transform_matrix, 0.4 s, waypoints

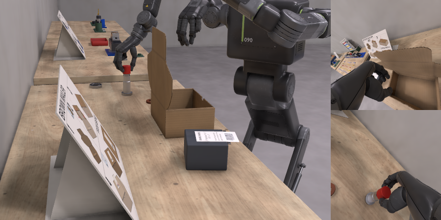R 321 -484 116, 1 0 -100, 89 -46 1, 25, tips 15 25 124, 25 67 125, 6 65 124, -10 43 56, -22 41 50. L 496 -73 292, 0 0 -100, -100 0 0, 22, tips 15 -28 124, 24 -65 125, 6 -65 125, -10 -40 66, -22 -39 60. Base. Camera 1673 645 495, -79 -54 -31, -57 82 1
right matrix: 0.465 0.885 0.005 0.321 0.885 -0.465 -0.002 -0.484 0.001 0.005 -1.000 0.116; gripper: 0.025; thumb: 0.015 0.025 0.124; index: 0.025 0.067 0.125; middle: 0.006 0.065 0.124; ring: -0.010 0.043 0.056; little: -0.022 0.041 0.050
left matrix: 0.001 -1.000 -0.003 0.496 -1.000 -0.001 0.004 -0.073 -0.004 0.003 -1.000 0.292; gripper: 0.022; thumb: 0.015 -0.028 0.124; index: 0.024 -0.065 0.125; middle: 0.006 -0.065 0.125; ring: -0.010 -0.040 0.066; little: -0.022 -0.039 0.060
base: 0.000 0.000 0.000

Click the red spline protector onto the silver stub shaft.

right matrix: 0.465 0.885 0.001 0.321 0.885 -0.465 -0.001 -0.485 0.000 0.001 -1.000 0.120; gripper: 0.010; thumb: 0.019 0.058 0.111; index: 0.021 0.050 0.120; middle: 0.005 0.051 0.118; ring: -0.010 0.044 0.056; little: -0.022 0.041 0.051
left matrix: 0.001 -1.000 -0.003 0.497 -1.000 -0.001 0.004 -0.074 -0.004 0.003 -1.000 0.292; index: 0.024 -0.066 0.125; middle: 0.007 -0.065 0.125
